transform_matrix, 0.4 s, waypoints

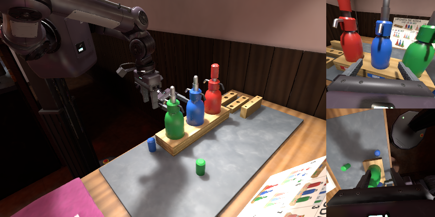R 442 -195 231, 0 0 -100, -65 76 0, 56. L 552 -51 118, 83 -51 -22, -52 -85 0, 104. Base. Camera 582 -803 585, -13 84 -53, 99 10 -8
right matrix: -0.758 -0.652 0.003 0.442 -0.652 0.758 0.001 -0.195 -0.003 -0.001 -1.000 0.231; gripper: 0.056
left matrix: 0.186 -0.524 0.831 0.552 -0.114 -0.852 -0.512 -0.051 0.976 0.000 -0.218 0.118; gripper: 0.104
base: 0.000 0.000 0.000

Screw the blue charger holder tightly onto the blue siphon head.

right matrix: -0.465 -0.885 0.000 0.431 -0.885 0.465 0.001 -0.227 -0.001 0.001 -1.000 0.087
left matrix: 0.183 -0.522 0.833 0.572 -0.112 -0.853 -0.510 -0.063 0.977 0.001 -0.215 0.115
